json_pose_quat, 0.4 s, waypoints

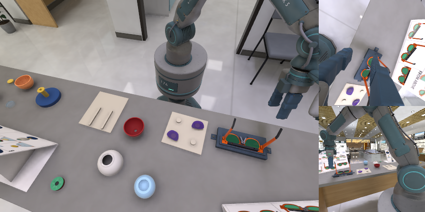R 306 553 151, 24 21 -95, 84 44 31, 50. Base. Camera 761 366 644, -45 -33 -83, -54 84 -5
{"arm": {"position": [0.306, 0.553, 0.151], "rotation": [0.050, 0.506, 0.847, 0.155], "gripper": 0.050}, "base": [0.000, 0.000, 0.000]}

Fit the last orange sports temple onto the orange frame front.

{"done": true}
